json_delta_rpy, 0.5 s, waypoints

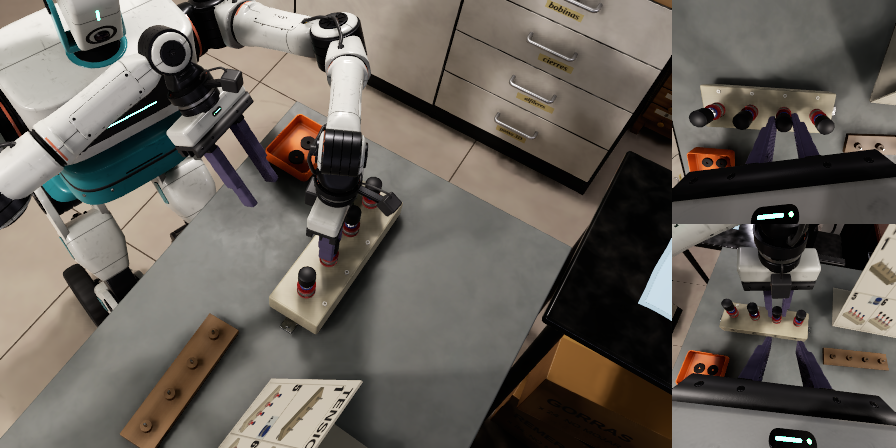R 439 65 207, 54 18 -82, 32 -95 0, 46. L 549 130 105, 0 0 -100, 51 -86 0, 29. Base. Camera 957 -275 1135, -36 36 -86, 63 77 6

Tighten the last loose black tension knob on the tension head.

{"left": {"position": {"x": 0.1, "y": 0.2, "z": 3.2}, "rotation": {"roll": 0.0, "pitch": 0.0, "yaw": -29.2}, "grip": 0.15}, "base": {"forward": -0.1, "left": 0.0, "turn_left": 0.0}}
